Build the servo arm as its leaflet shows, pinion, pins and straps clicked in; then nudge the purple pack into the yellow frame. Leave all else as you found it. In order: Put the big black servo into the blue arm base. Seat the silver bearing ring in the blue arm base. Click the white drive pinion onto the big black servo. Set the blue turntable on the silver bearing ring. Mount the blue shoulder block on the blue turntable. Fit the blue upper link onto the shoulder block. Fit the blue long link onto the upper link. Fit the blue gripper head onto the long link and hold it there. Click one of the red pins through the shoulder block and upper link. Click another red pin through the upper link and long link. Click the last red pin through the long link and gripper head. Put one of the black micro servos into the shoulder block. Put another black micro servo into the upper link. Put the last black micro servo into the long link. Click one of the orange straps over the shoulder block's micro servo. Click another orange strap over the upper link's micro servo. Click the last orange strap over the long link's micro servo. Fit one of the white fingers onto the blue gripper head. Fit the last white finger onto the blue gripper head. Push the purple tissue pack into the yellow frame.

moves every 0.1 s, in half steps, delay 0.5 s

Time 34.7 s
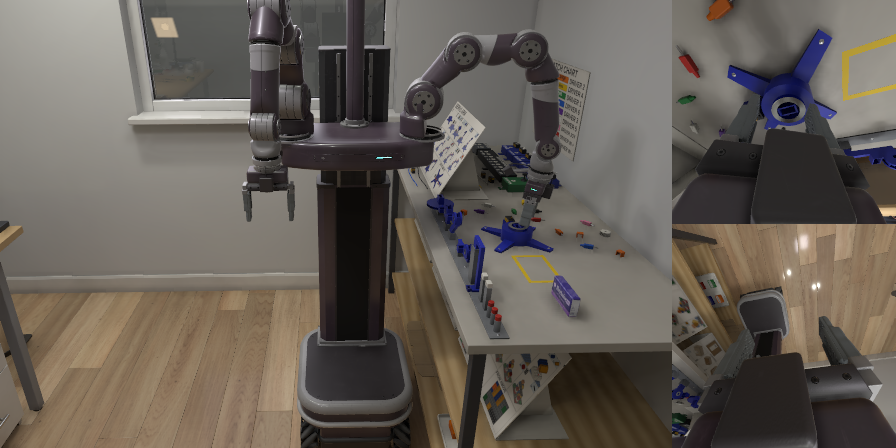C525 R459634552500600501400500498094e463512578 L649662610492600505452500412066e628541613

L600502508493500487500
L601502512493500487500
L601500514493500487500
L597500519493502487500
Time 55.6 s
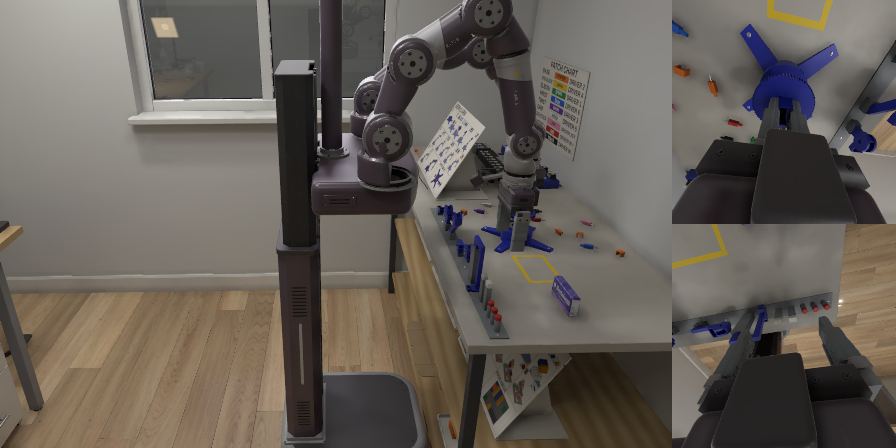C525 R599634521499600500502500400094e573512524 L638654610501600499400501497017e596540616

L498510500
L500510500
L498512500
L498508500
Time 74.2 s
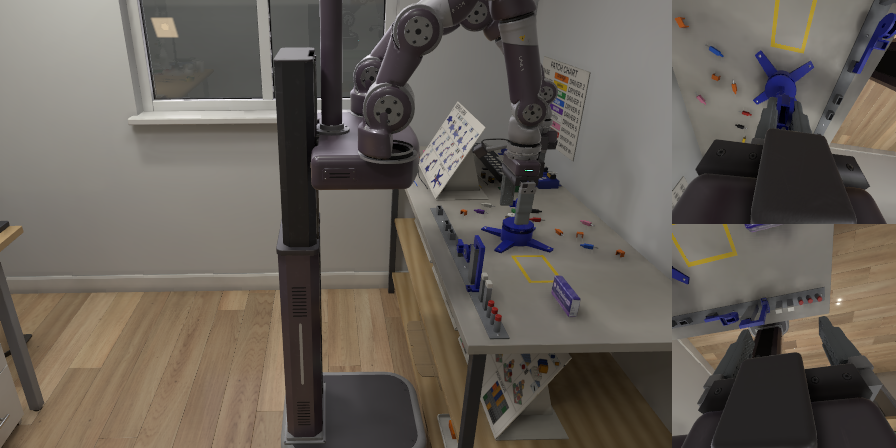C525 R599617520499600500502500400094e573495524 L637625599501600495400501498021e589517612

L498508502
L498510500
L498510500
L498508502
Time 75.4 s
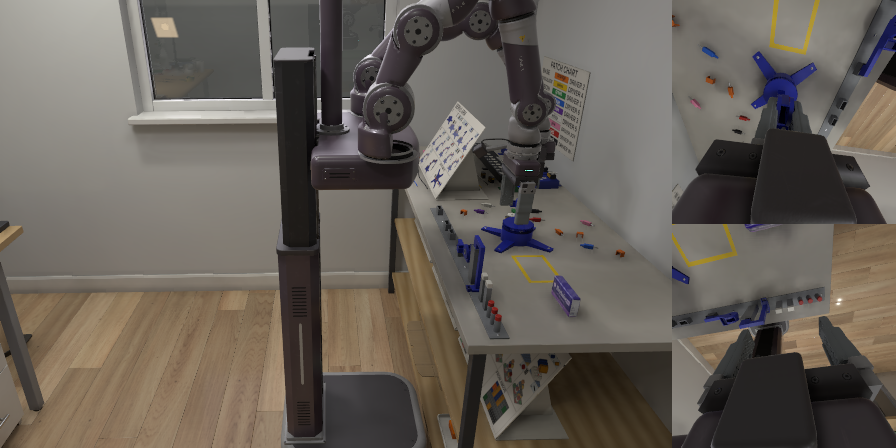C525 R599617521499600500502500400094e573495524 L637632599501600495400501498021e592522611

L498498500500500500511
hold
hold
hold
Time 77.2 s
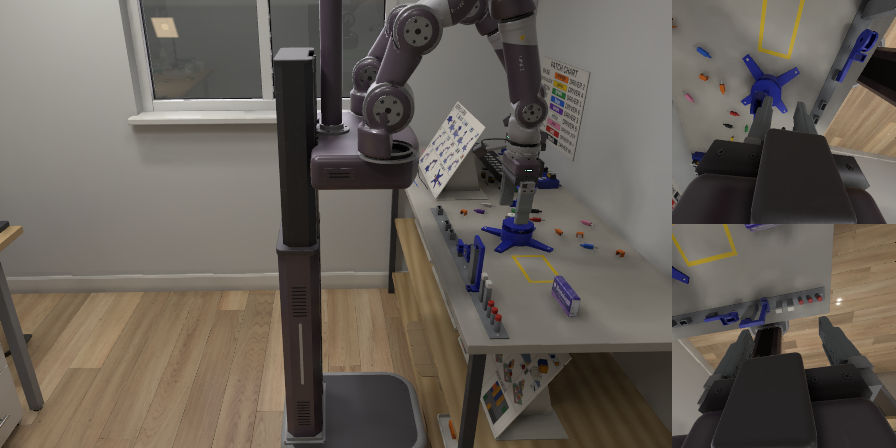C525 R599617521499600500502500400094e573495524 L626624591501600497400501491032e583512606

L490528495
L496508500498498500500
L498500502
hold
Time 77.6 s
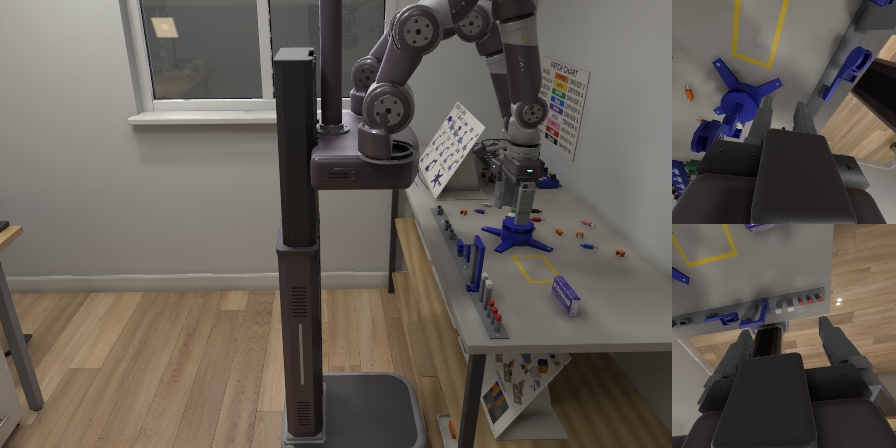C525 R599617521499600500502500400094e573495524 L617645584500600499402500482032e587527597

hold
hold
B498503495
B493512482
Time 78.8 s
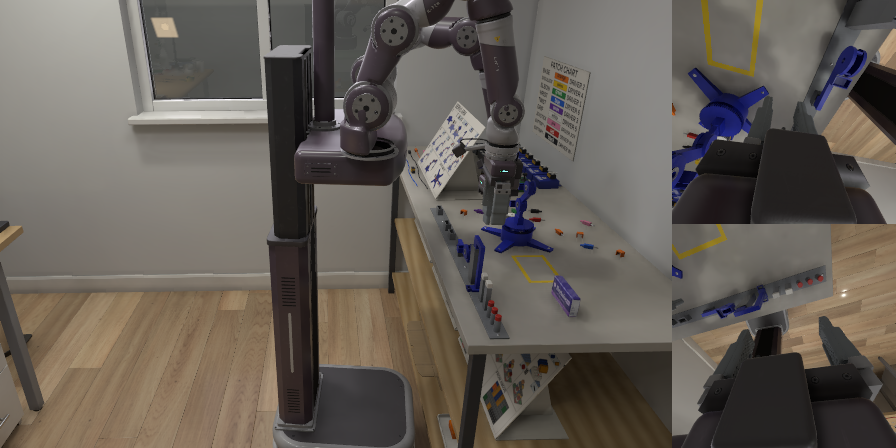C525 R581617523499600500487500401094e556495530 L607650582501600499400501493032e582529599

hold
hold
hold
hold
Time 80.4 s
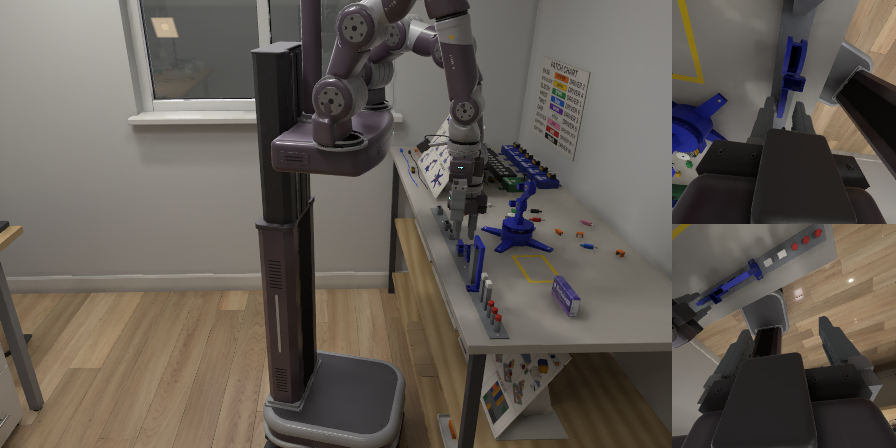C525 R569617526499600501476500403094e545495536 L589662578500600500400500497028e574537595

L500538498
L500530500
L498516500
R498498502 L498504502
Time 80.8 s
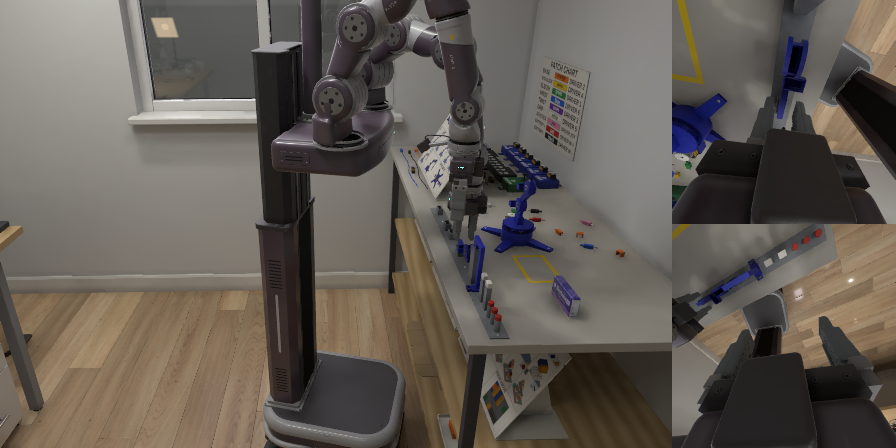C525 R569617526499600501476500403094e545495536 L589663578500600499400500497028e574540594

hold
hold
hold
hold
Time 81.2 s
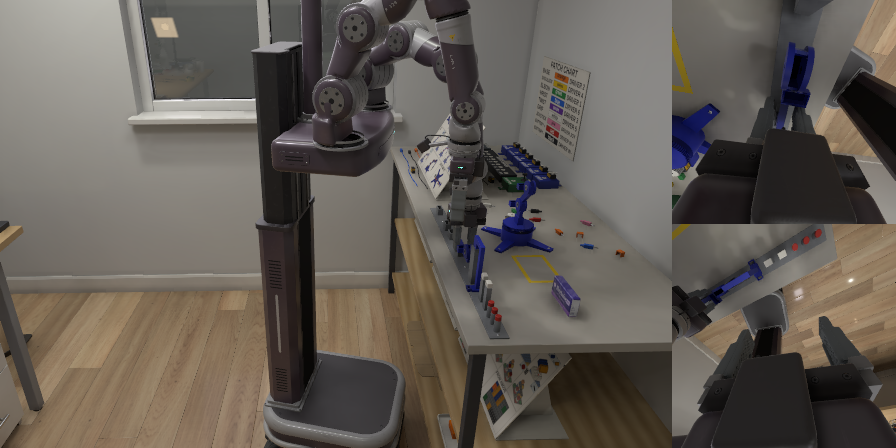C525 R569617526499600501476500403094e545495536 L589670578500600500400500497028e575545593

L498498500500502500472
hold
hold
hold
hold
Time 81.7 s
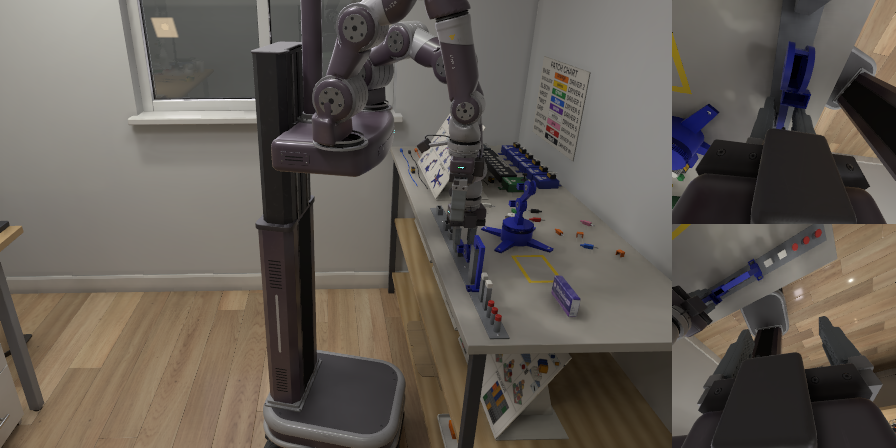C525 R569617526499600501476500403094e545495536 L589670578500600499400500497028e575546593

hold
L498478502
L500454502
L509430504
L520412507
L533406512500500500500
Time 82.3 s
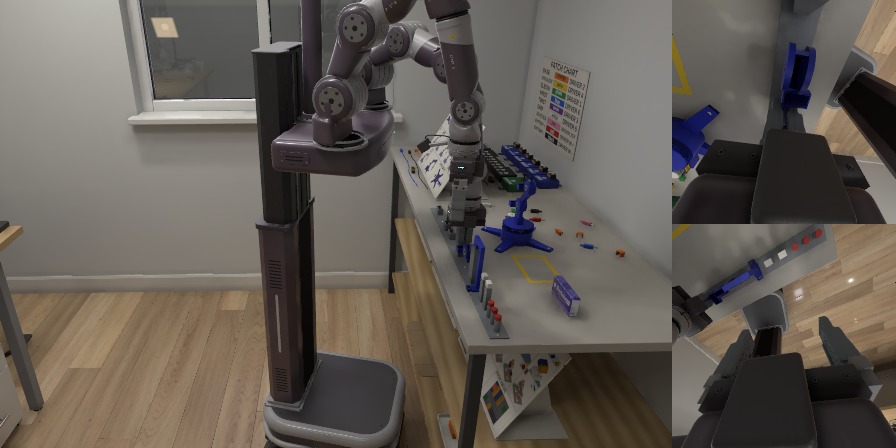C525 R569617526499600501476500403094e545495536 L589670578500600499400500498009e575546593

L546404516
L554406516
L558408518
L565416520
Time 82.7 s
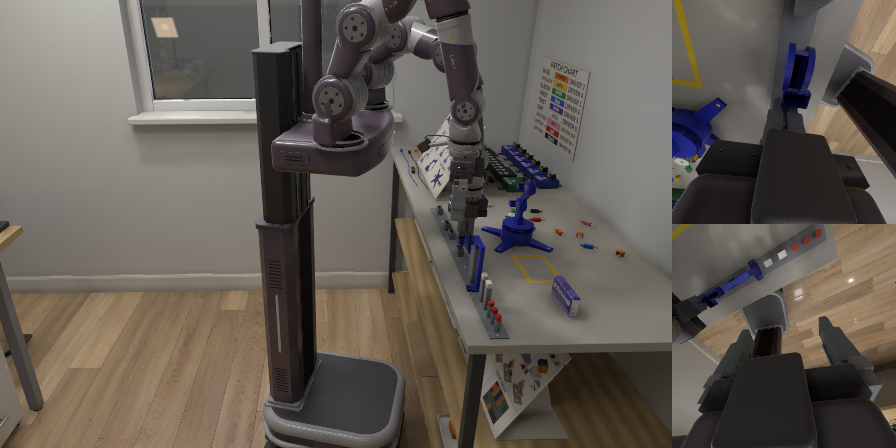C525 R569617526499600501476500403094e545495536 L590661578501600499400501498009e574538595

L573422523
L584434525
L592448525
L597458529
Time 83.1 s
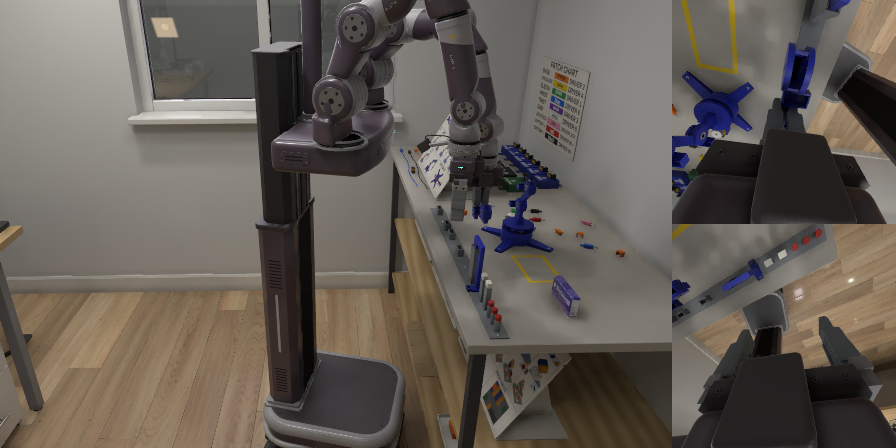C525 R569617526499600501476500403094e545496536 L601638581501600498400501498009e574518605

L593466527500498498500
L569482522
L541498515
L518502507
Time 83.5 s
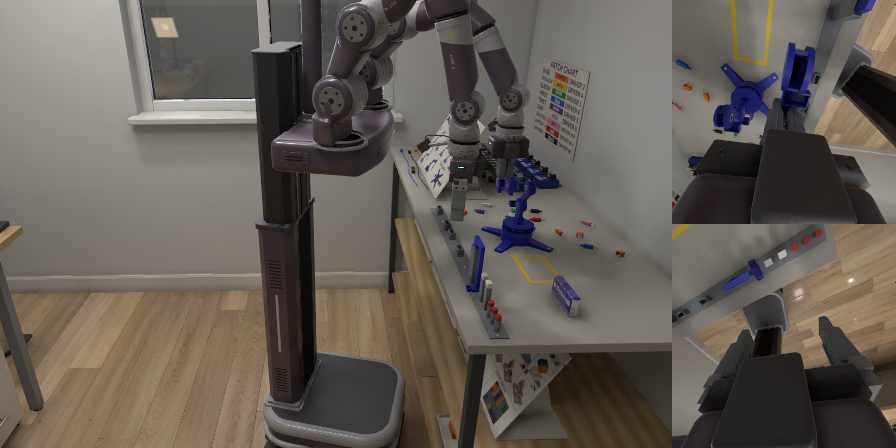C525 R569617526499600501476500403094e545495536 L619622585500600499400500498009e579514613

hold
hold
hold
L498500502
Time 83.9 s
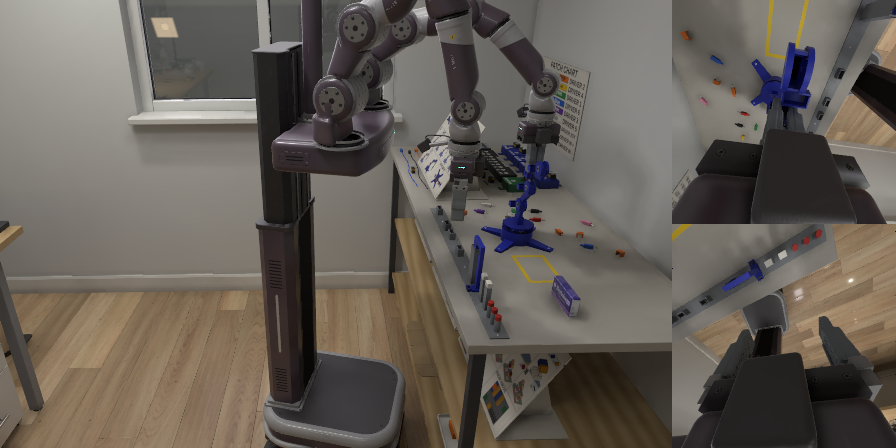C525 R569617526499600500476500403094e545495536 L635616590500600498400500497009e585518616

L498504500
L498508500
L498508500
L498508500
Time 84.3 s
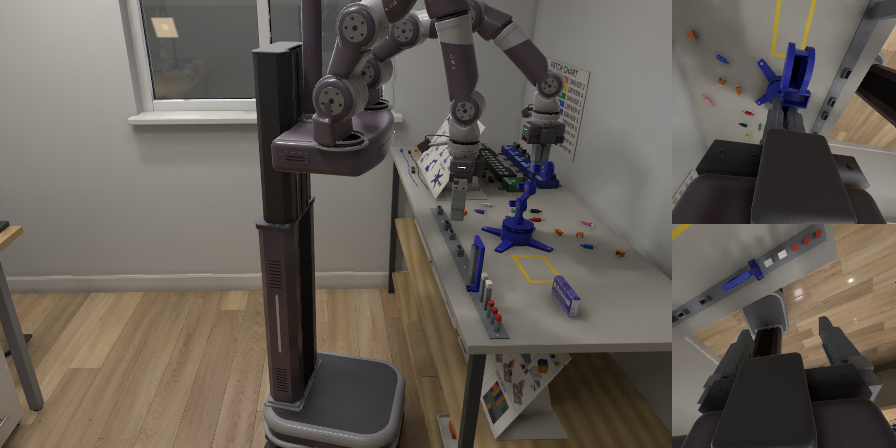C525 R569617526499600501476500403094e545495536 L638617591501600499400501497009e586519616

L498510502
L498510502
L498508502
L498508502
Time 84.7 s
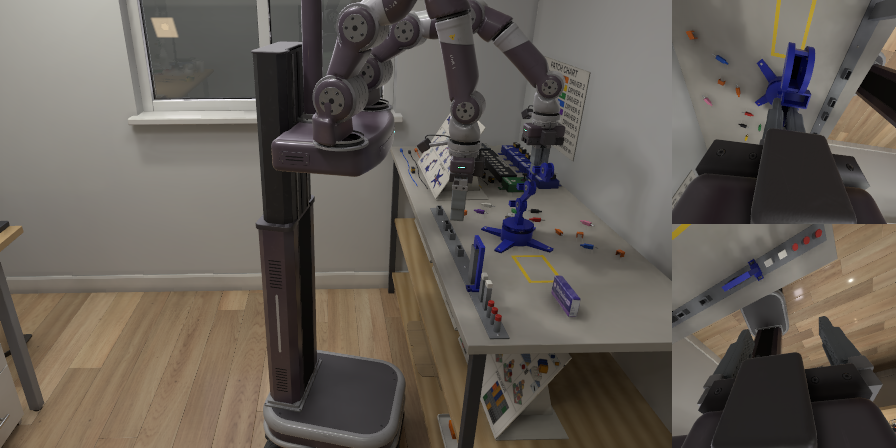C525 R569617526499600500476500403094e545495536 L638618591501600499400501497009e586520616

L498510502
L496510501
L496508501
L498508502
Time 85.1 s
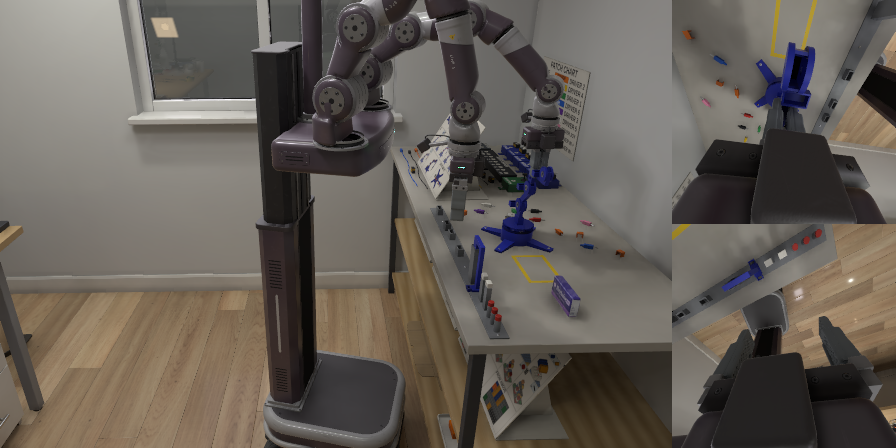C525 R569617526499600501476500403094e545495536 L638621591501600499400501497009e587522616

L498508502
L498510502
L498510502
L498508502
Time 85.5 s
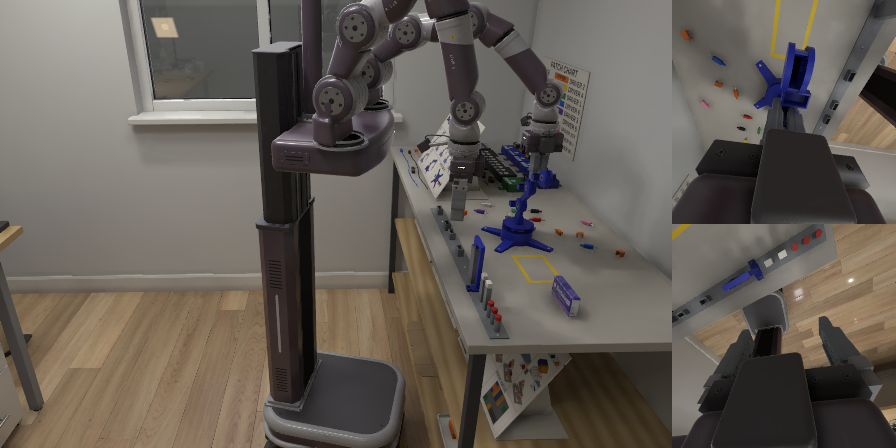C525 R569617526499600501476500403094e545495536 L638623591501600499400501497009e588523615

L498508502
L498508502
hold
L498500500
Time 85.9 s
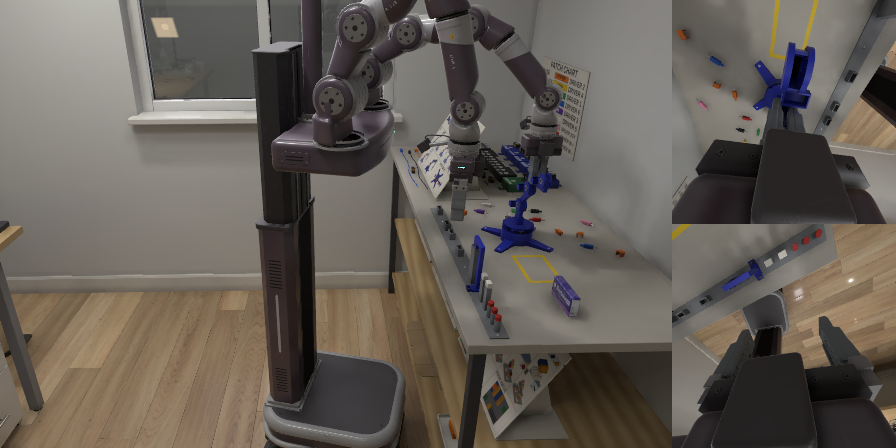C525 R569617526499600501476500403094e545495536 L638626591501600499400501497009e588525615

hold
hold
L498500502500500500511
hold
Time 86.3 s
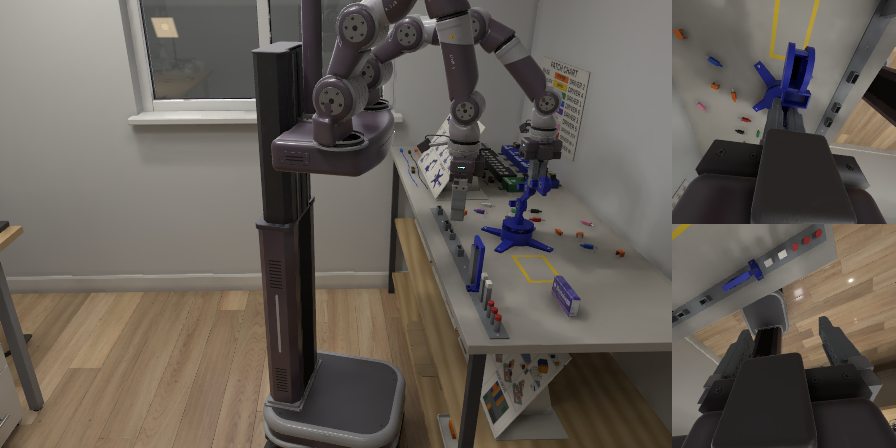C525 R569617526499600501476500403094e545495536 L638628591501600499400501497009e589526615

hold
hold
hold
hold
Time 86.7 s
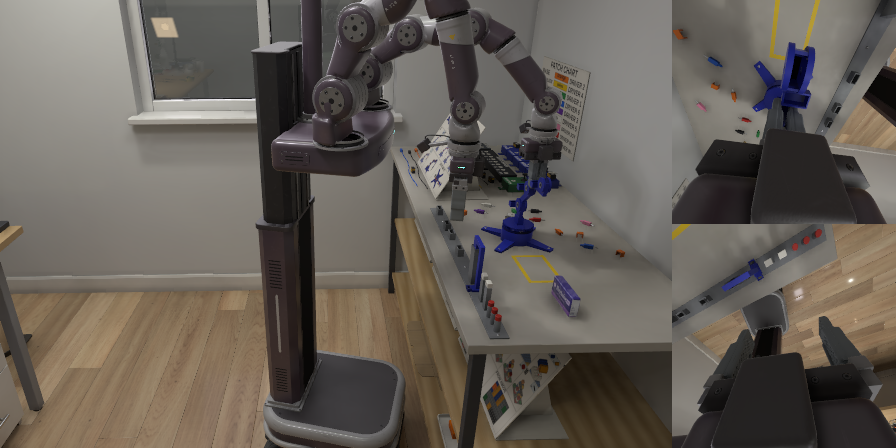C525 R569617526499600501476500403094e545495536 L638628591501600499400501497009e589526615

R477496484500506500500 L498478500500500500508
R455492464500514500500 L498458500
R437488449500520500500 L496450501
R425486439500524500500 L494446499
R423486435498526500500 L483442487496502501500
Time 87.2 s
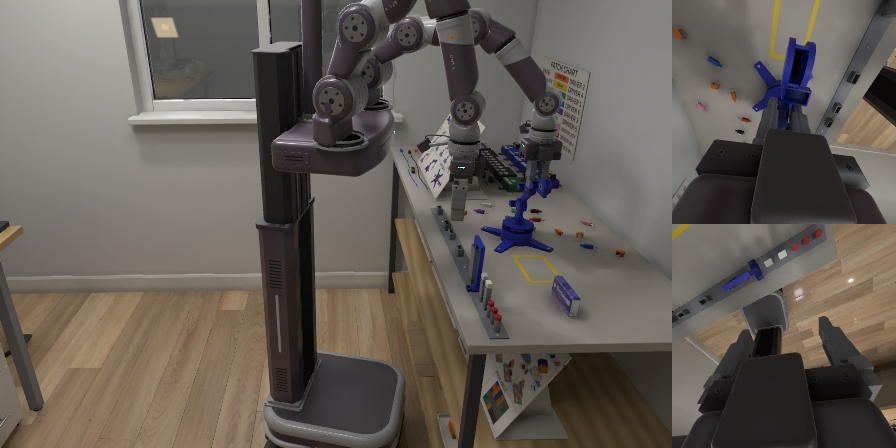C525 R569617526499600501476500403094e545495536 L638628591501600499400501497020e589526615

R421488435498526500500 L470442471492502500500
R421488435498526502500 L450462450490502500500
R420486433498526502500 L432486431488502502500
R418486432498526502500 L426498422488502502500
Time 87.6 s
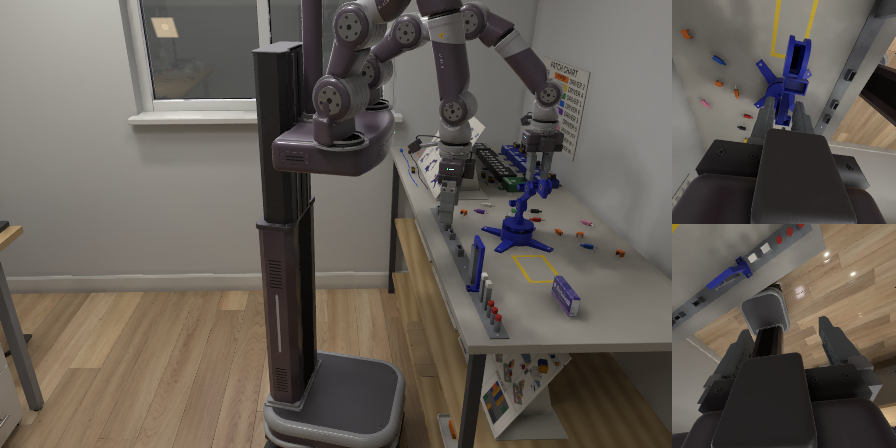C525 R559616517500600501465501406094e536493529 L638620591501600499400501497028e586520616

R418486434498526502500 L424504423488502500500
R421486435498526502500 L423512425488502500500
R426486441496524503500 L425522426488502502500
R440488452496520503500 L430538432488500502500
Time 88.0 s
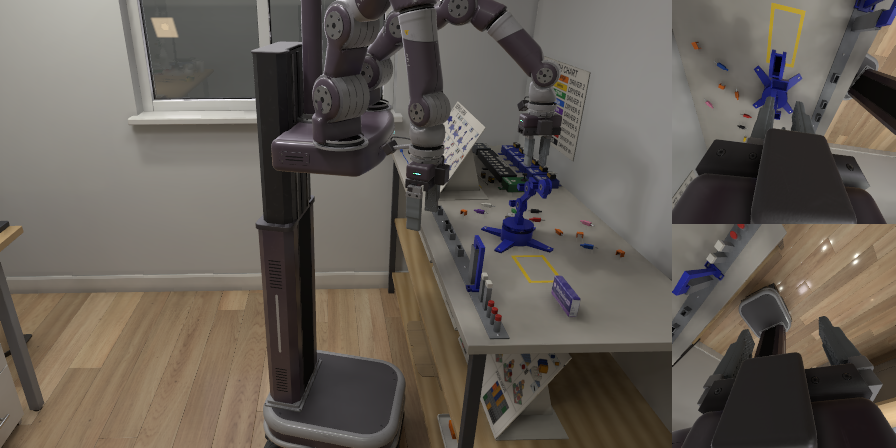C525 R544613505501600502449502414094e527491524 L631610585501600494400501499028e580513615

R457492467498514502500 L435552437490498502500
R477494484498508502500 L442562440490498500500
R491496496 L445570443490500500500
L447572447492500500500
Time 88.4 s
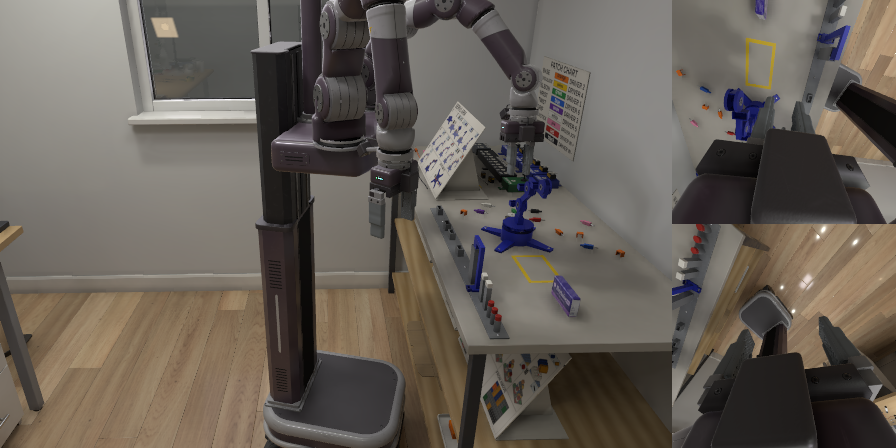C525 R527611490501600502433502426094e516491517 L615611567501599485400501500028e572510608

R498498502 L450570452494498499500
L463562466494498499500
L481550483
L493526495
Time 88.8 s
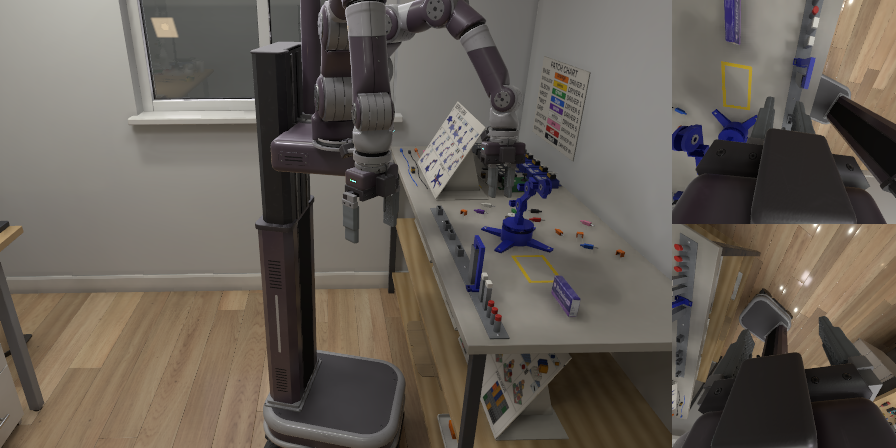C525 R517609482501600501425501434094e511491515 L599624550501598478400500499028e567518597

hold
L499500504
hold
hold
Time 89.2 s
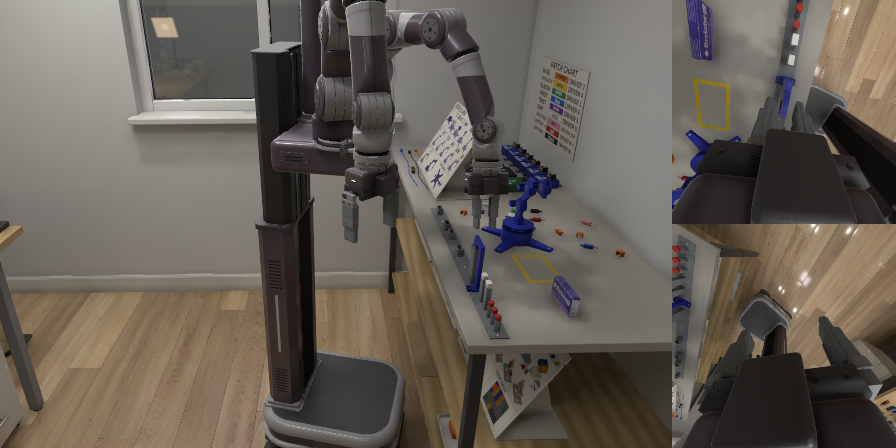C525 R517609482501600500425501434094e511491515 L590639541501597475400500498028e566528589

hold
hold
R499496504
hold
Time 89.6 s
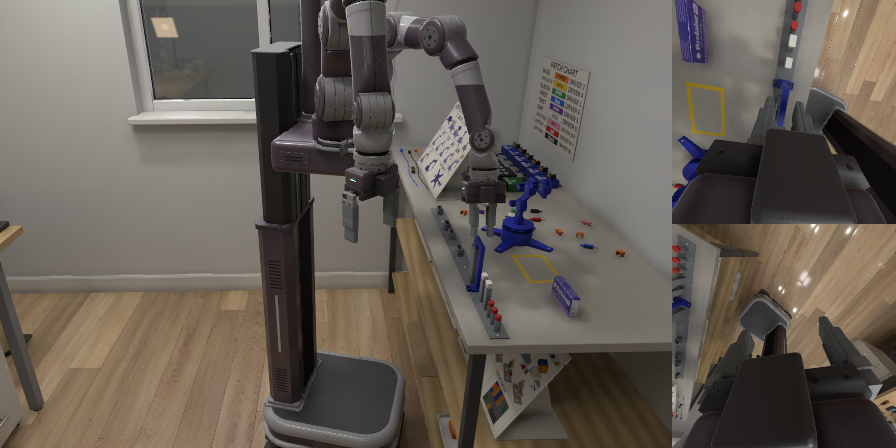C525 R517609482500600500425501434094e511491515 L590641541501597474400501498028e566529589

hold
hold
L497516496
L499534492
L498536490
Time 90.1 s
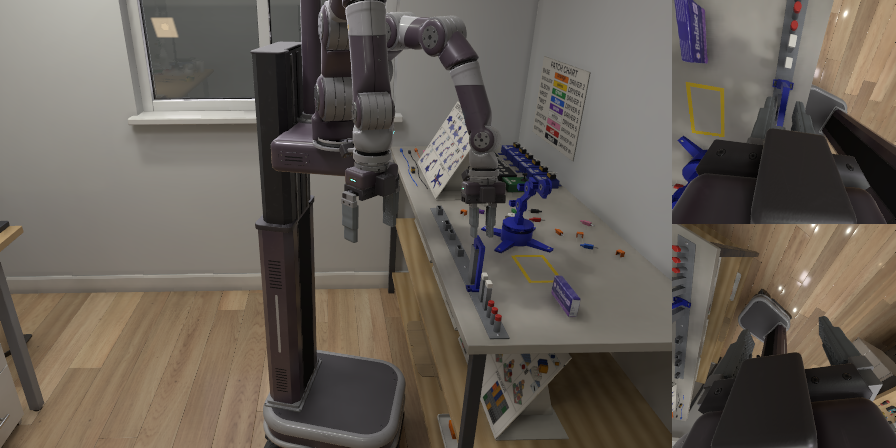C525 R517609482500600500425501434094e511491515 L590641541501597474400501498028e566529589

R498498502 L499530492
L498516498
hold
L498498502
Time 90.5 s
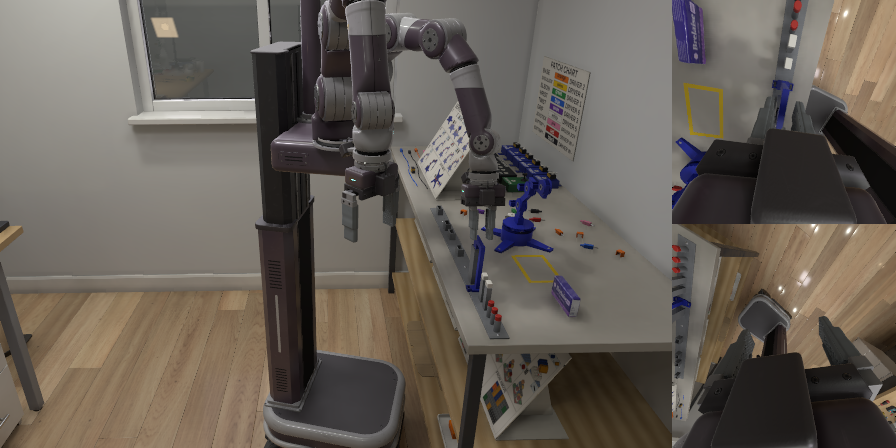C525 R517609482500600500425501434094e511491515 L590644540501597474400500498028e566531589

hold
L500498502500500500472
hold
hold
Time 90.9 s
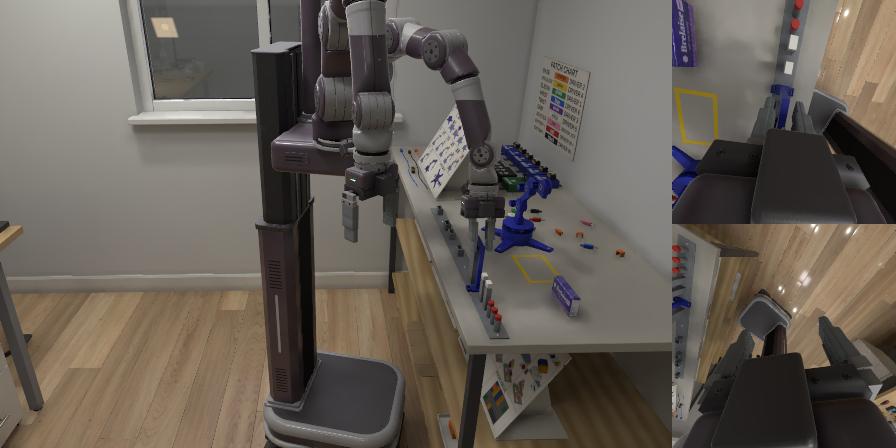C525 R517609482500600500425501434094e511491515 L590650538501597474400500498028e567537586

hold
hold
hold
hold
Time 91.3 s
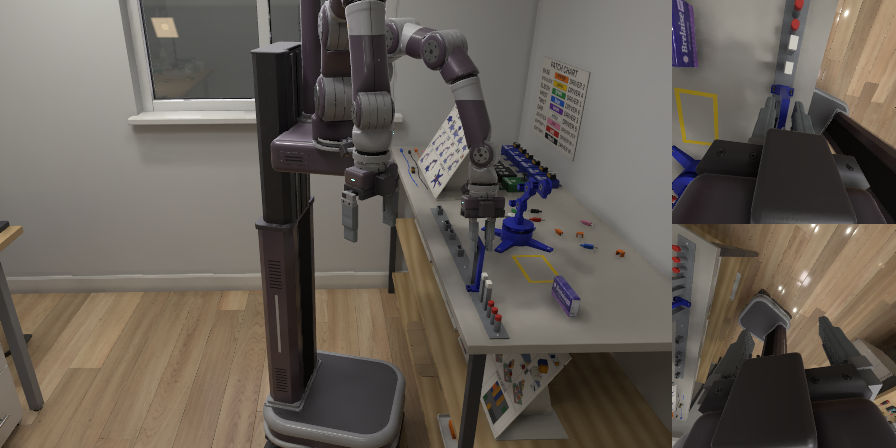C525 R517609482500600500425501434094e511491515 L590649538501597474400500498009e567537586

hold
L499498504
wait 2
L499476504
L500454502
L517442493498500500500
L539438482
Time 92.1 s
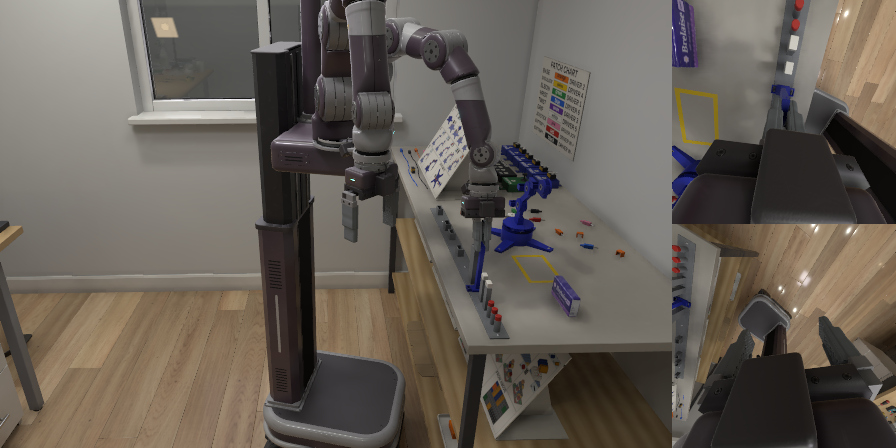C525 R517609482500600500425501434094e511491515 L590649538501597474400500498009e567537587

L565442488498502502500
L584448503
L591446518
L587442531500500500500
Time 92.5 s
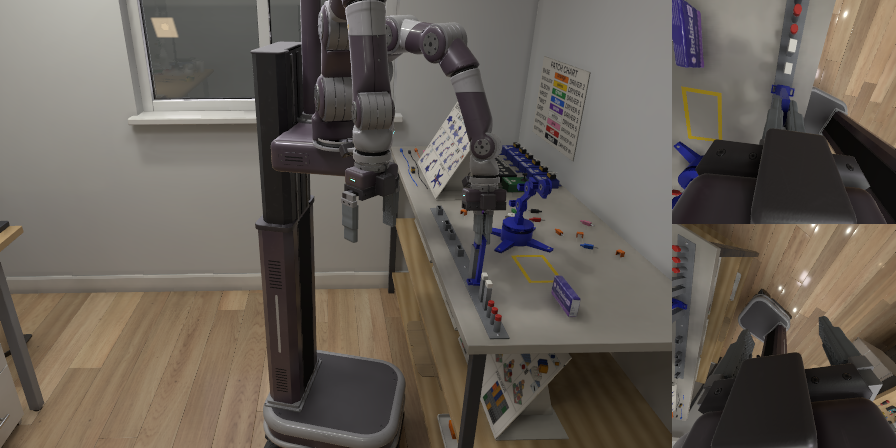C525 R517609482500600500425501434094e511491515 L591643538501596474400500498009e566533588

L576438545502500500500
L565436555
L553436567504500497500
L541438578506498499500
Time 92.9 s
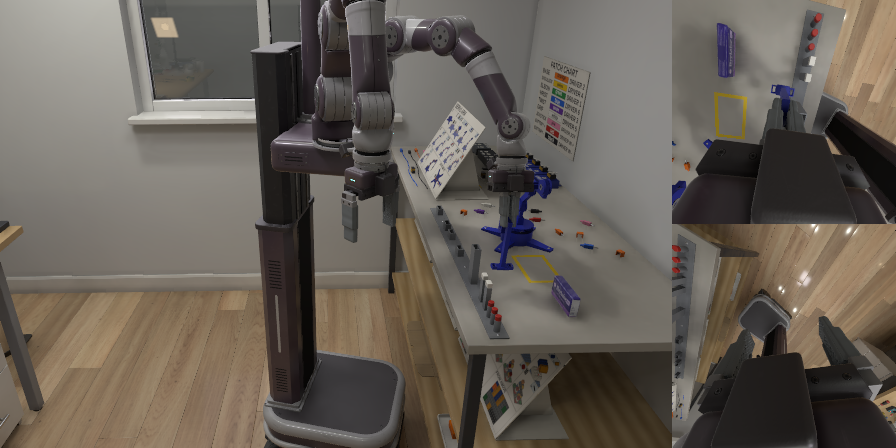C525 R517609482500600500425501434094e511491515 L609629537499596473400499499009e573529593

L540444582506498499500
L545454577506498499500
L548476552
L546496526
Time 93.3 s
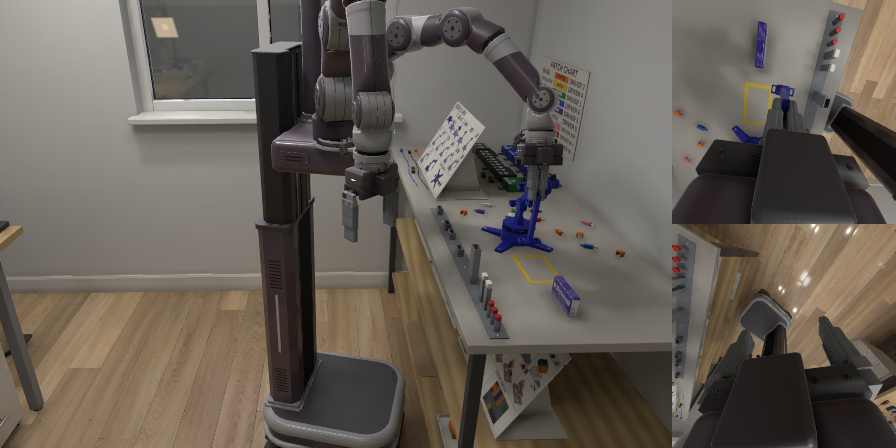C525 R517609482500600500425501434094e511491515 L624615549500596474400499499009e579522602

L528504509
hold
hold
R496498503500500500500 L495496505500500498500
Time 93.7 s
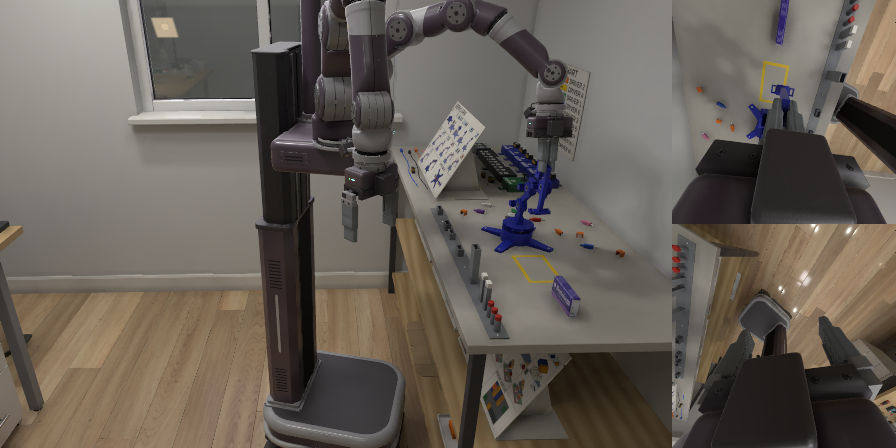C525 R517609482501600500425501434094e511491515 L634606564500597477400500498009e582518610

hold
hold
hold
hold
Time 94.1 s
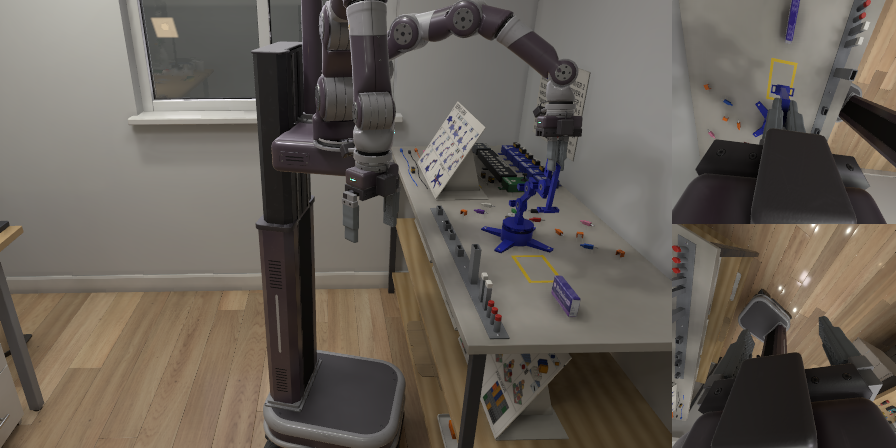C525 R517609482500600500425501434094e511491515 L638607565501597477400500498009e584520610

L500500500
L500502498502500500500
L500506498
L500508500502500500500
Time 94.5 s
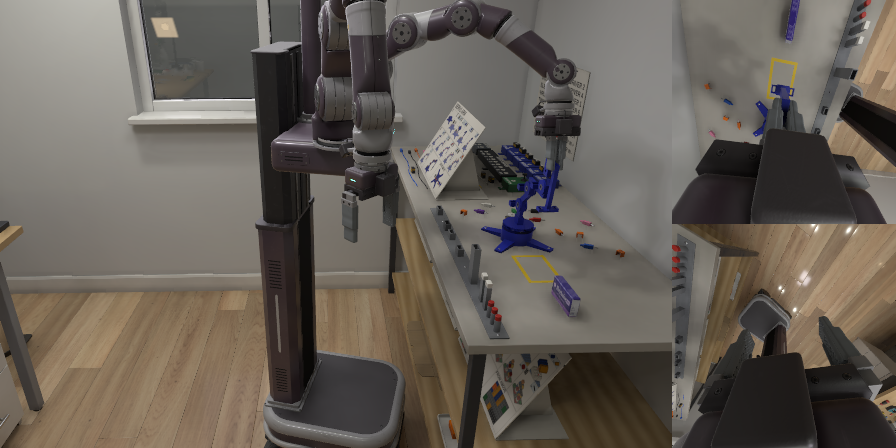C525 R517609482500600501425501434094e511491515 L638607565501597477400501498009e584520610

L500508502
L498508502
L497508505
L497508505
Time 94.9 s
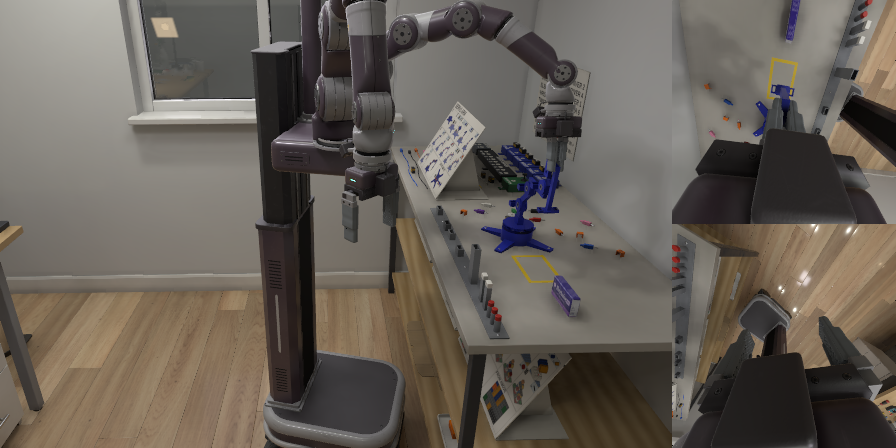C525 R517609482500600501425501434094e511491515 L638607565501598479400501498009e584521610

L499508504
L498510502
L498510502
L499510504
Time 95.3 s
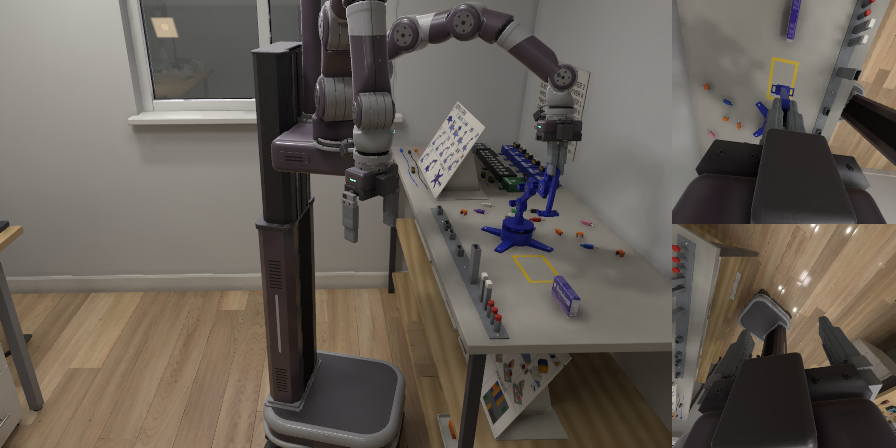C525 R517609482500600501425501434094e511491515 L639610565501598479400501498009e585522609

L499508504
L497508505
L497510505
L499510504
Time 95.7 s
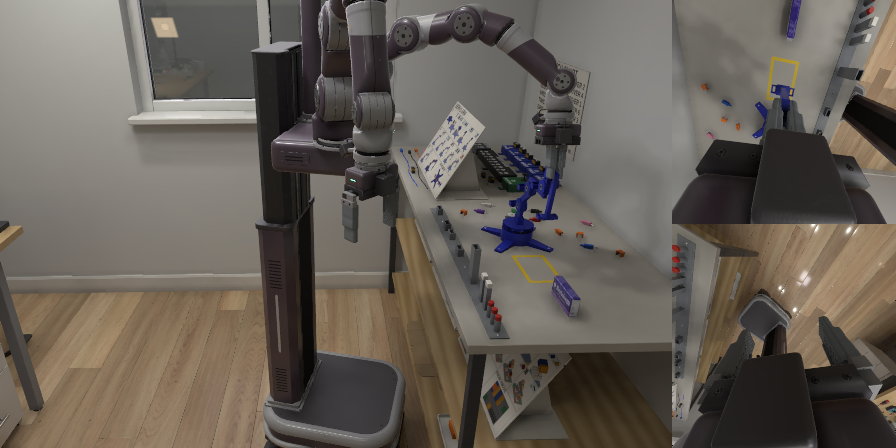C525 R517609482500600501425501434094e511491515 L639612565501598479400500498009e585523609

L498508502
L498508502
L499508504
L499506504
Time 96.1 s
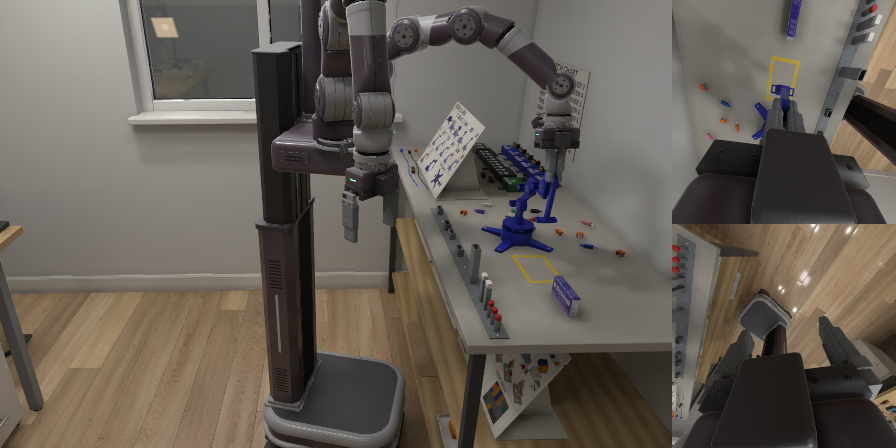C525 R517609482500600501425501434094e511491515 L638615565501598479400501498009e586525609

hold
hold
L498498502
hold
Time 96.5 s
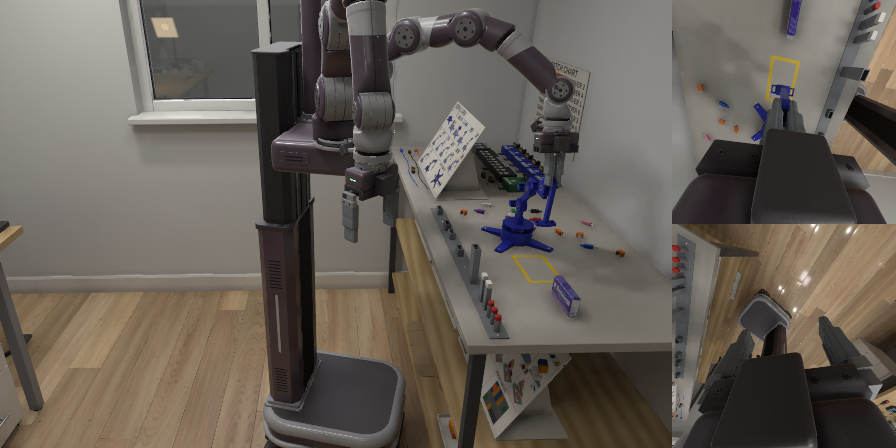C525 R517609482500600501425501434094e511491515 L638617565501598479400500498009e586526608

R509504504500502500460
R530518509500508500460
R551534513500516500460
R570546517500520500464
R581550519500522498500
R583552519500522498500
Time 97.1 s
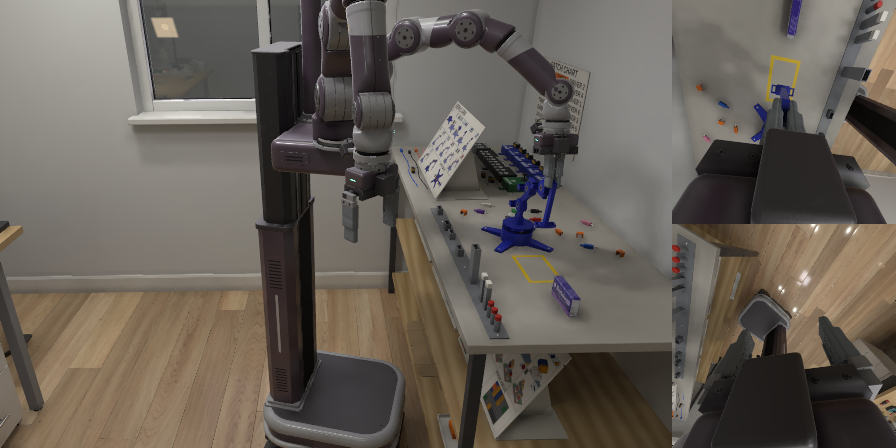C525 R517609482500600501425501434094e511491515 L639618565501598479400501498009e587527608

R583554519500522498500
R585552519500524498500
R583552519500524498500
R583552519499522496500
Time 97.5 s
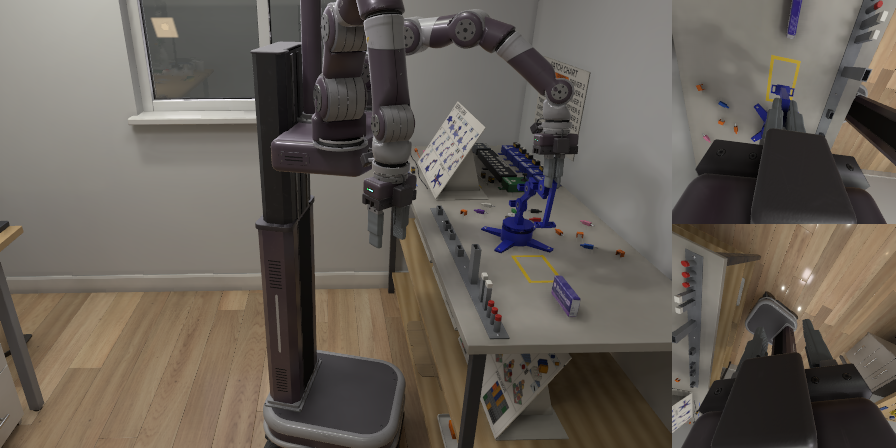C525 R530618484499600501417500444028e522498509 L639618565501598479400501498009e587527608

R585554521499522496500
R585554521500524498500
R583552519500524498500
R583552519499524496500
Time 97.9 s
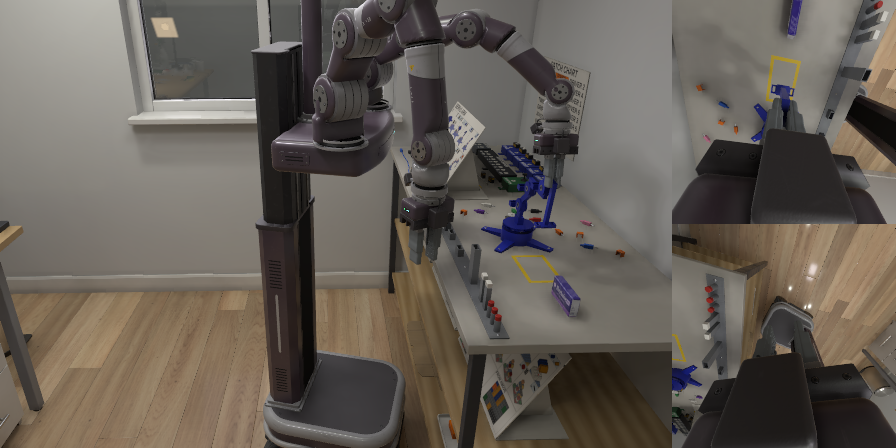C525 R549630488498600501409499459029e538508506 L639618565501598479400501498009e586526608

R583552519499522496500
R583552517500522498500
R568550516500520498500
R543544510499514496500
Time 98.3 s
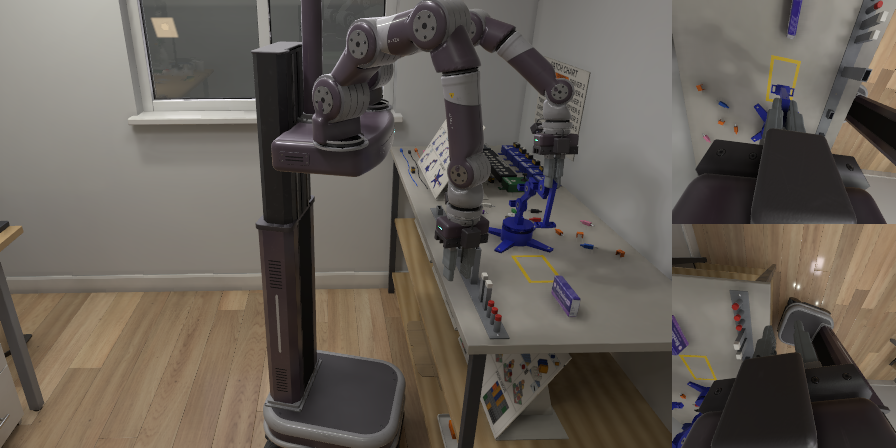C525 R565641491499600501404499474029e550518507 L639618565501598479400501498009e586526608

R517532505
R505514503500502498500
hold
hold
